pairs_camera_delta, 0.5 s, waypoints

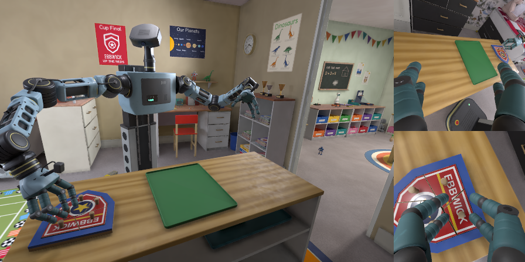R -381 227 530, 47 84 26, 2 29 -96, 30, tips 19 -23 131, 19 23 131, -19 24 131, -19 -25 131. L 258 -119 985, -27 74 -62, -88 -45 -14, 112, tips 19 66 131, 19 -66 131, -19 -66 131, -19 66 131. Base. Camera 1241, 3 -95 -30

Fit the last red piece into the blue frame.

R: position x=-2 y=-114 z=+35 rotation rx=-0.4 ry=+15.0 rz=+4.1 grip=+19 thumb thumb_x=+0 thumb_y=-9 thumb_z=+0 index index_x=+0 index_y=+10 index_z=+0 middle middle_x=+0 middle_y=+10 middle_z=+0 ring ring_x=+0 ring_y=-8 ring_z=+0 | L: position x=+0 y=+0 z=+1 rotation rx=-0.1 ry=+0.0 rz=+0.1 | base forward=+0 left=+0 turn_left=+0.0
